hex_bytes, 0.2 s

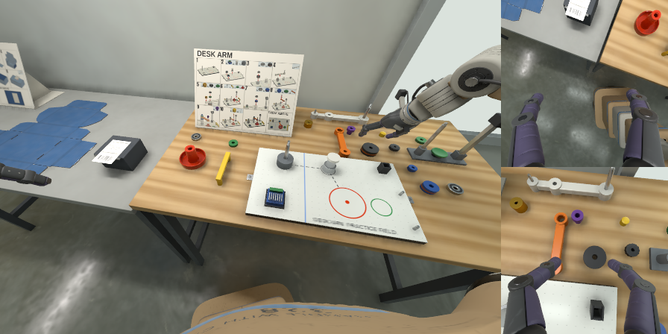R 430 402 498, 5 86 51, 99 1 -11, 74, tips 0 -45 146, 0 45 147. L -420 242 167, -6 96 29, 98 0 22, 126, tips 0 75 146, 0 -74 147. Base. Head -13 49. Camera 1321, 0 75 66, 100 0 0

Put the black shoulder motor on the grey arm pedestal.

8178EA90A7CD7FC85669C800800800800800800803804800800800800000800800800800800800800800800800800
